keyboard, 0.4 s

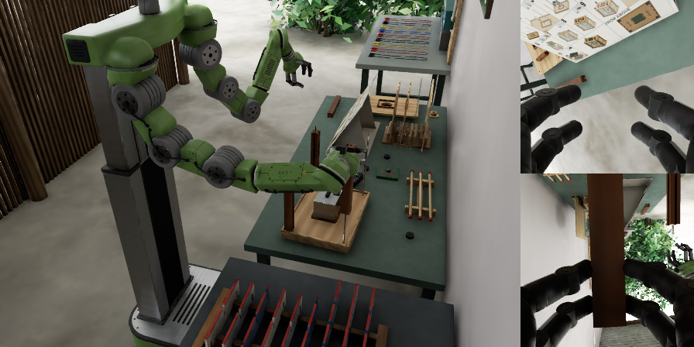R 245 704 1195, 36 29 89, -93 -1 38, 21, tips 18 -17 145, 18 19 145, -18 18 145, -18 -18 145. L 158 732 1922, 42 82 39, -60 57 -56, 46, tips 19 31 147, 18 -31 147, -18 -31 147, -18 31 147. Base. Camera 1085, -2 54 84, 100 4 0

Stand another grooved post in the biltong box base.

R> d1 f78 x15
